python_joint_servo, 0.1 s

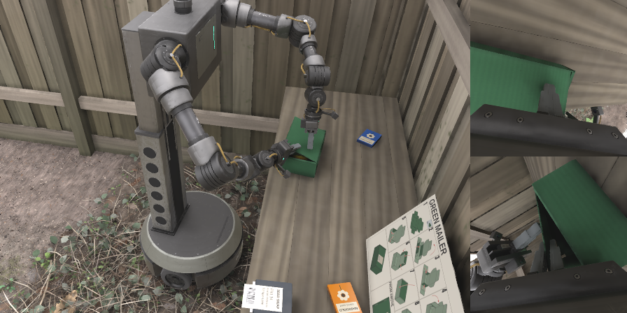R joints 47 33 -105 95 27 -3 -22, 511 -18 907, 52 83 -19, -33 -1 -94, 7. L joints 83 7 -109 77 -53 -1 -19, 562 6 911, 7 -27 -96, 1 -96 28, 0. Torso joints 839. Base. Camera 628 -1322 1948, -21 73 -65, 96 28 1
right.servo_j([0.828, 0.579, -1.833, 1.666, 0.475, -0.059, -0.387])
right.gripper.move(0.007)
left.servo_j([1.448, 0.130, -1.897, 1.347, -0.925, -0.016, -0.333])
left.gripper.move(0.000)
torso.move(0.839)
base.move(0.000, 0.000, 0.000)

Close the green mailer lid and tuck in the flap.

right.servo_j([0.822, 0.577, -1.832, 1.658, 0.482, -0.046, -0.385])
right.gripper.move(0.000)
left.servo_j([1.448, 0.129, -1.897, 1.347, -0.925, -0.018, -0.332])
